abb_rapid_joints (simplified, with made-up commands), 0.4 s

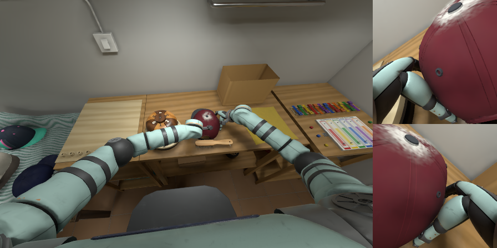R joints 28 44 -33 88 59 -57 43, 524 -243 827, -3 20 -98, 99 14 0, 81, tips 11 -10 103, 15 90 104, 3 90 105. L joints 57 4 -72 68 39 -87 127, 491 -93 819, 5 -19 -98, -96 -27 0, 81, tips 11 11 103, 15 -89 104, 3 -89 106. Torso joints 309. Base. Head -6 51. Camera 100 -10 1429, 58 -7 -81, -11 -99 1
T_ROB_R: MoveAbsJ [27.6,43.8,-33.1,88.4,58.8,-57.1,43.3], v10, fine, tool0;
T_ROB_R: g_MoveTo 80.6;
T_ROB_R: Set_thumb [10.6,-10.4,103.1];
T_ROB_R: Set_index [15.4,89.5,103.9];
T_ROB_R: Set_middle [3.1,89.6,105.2];
T_ROB_L: MoveAbsJ [57.1,4.0,-71.7,68.2,38.8,-87.3,127.1], v10, fine, tool0;
T_ROB_L: g_MoveTo 80.6;
T_ROB_L: Set_thumb [10.6,10.9,102.9];
T_ROB_L: Set_index [14.7,-88.7,104.2];
T_ROB_L: Set_middle [3.1,-89.5,105.6];
Set_torso [308.9];
Set_base [0.0,0.0,0.0];
Set_head [-6.1,50.6];

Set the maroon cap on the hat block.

T_ROB_R: MoveAbsJ [28.0,45.1,-32.6,91.3,59.9,-59.8,45.5], v30, fine, tool0;
T_ROB_R: Set_thumb [14.1,-10.8,103.1];
T_ROB_R: Set_index [18.9,89.4,104.0];
T_ROB_R: Set_middle [3.5,89.8,105.1];
T_ROB_L: MoveAbsJ [57.7,4.5,-70.0,70.7,40.4,-90.4,126.9], v30, fine, tool0;
T_ROB_L: Set_thumb [14.6,9.9,103.9];
T_ROB_L: Set_index [18.7,-89.7,104.2];
T_ROB_L: Set_middle [3.1,-89.7,105.6];
